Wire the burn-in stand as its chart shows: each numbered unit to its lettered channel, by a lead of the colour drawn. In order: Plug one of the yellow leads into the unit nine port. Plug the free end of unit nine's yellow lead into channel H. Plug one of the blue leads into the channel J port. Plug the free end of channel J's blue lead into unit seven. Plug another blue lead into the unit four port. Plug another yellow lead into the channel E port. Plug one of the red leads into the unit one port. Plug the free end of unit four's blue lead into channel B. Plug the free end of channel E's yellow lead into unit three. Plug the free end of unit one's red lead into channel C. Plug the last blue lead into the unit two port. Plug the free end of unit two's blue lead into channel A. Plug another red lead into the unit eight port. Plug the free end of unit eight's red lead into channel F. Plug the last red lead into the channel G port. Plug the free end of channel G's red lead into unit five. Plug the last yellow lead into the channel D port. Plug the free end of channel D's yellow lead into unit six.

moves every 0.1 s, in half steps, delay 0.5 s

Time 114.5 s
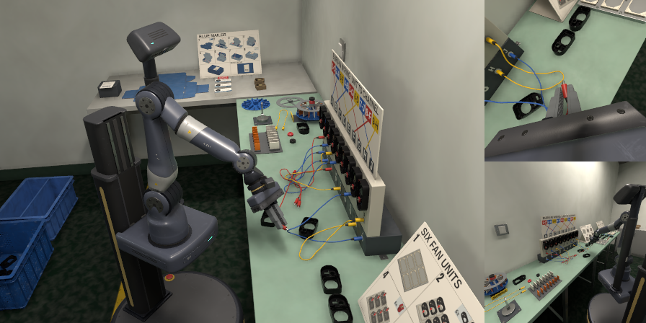C530 R520712514544580459432501427011e427621564

R505492421494516496500
R505492426494516496500
R503494440495512498500
R501496459497506499500
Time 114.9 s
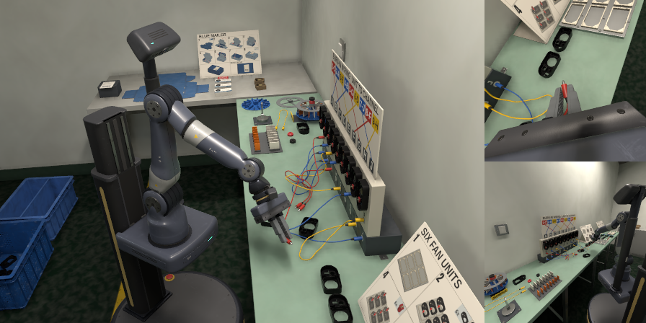C530 R522711496539578451422500438011e434622559

R499496476497504499500
R497496486
hold
hold
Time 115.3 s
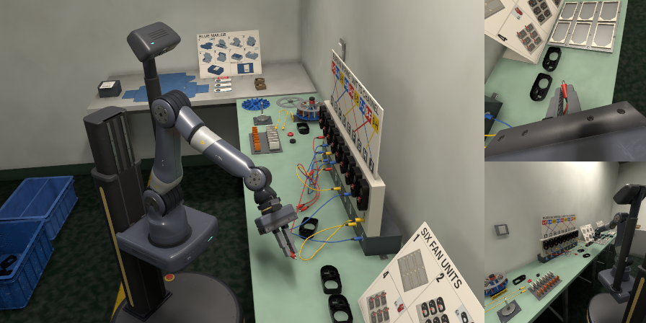C530 R523710479535576444415500447011e441624553

R498500501
R498500501
hold
hold
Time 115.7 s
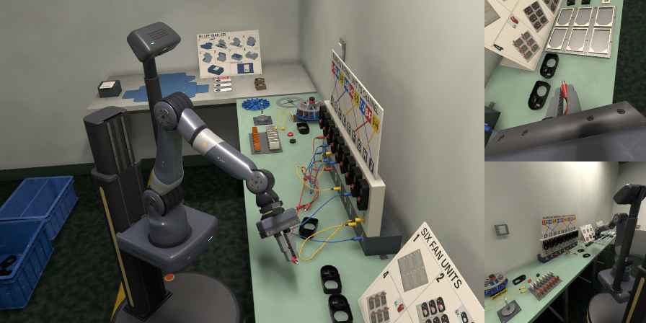C530 R524709475533575443413500450011e443625551

R499500503
hold
hold
hold
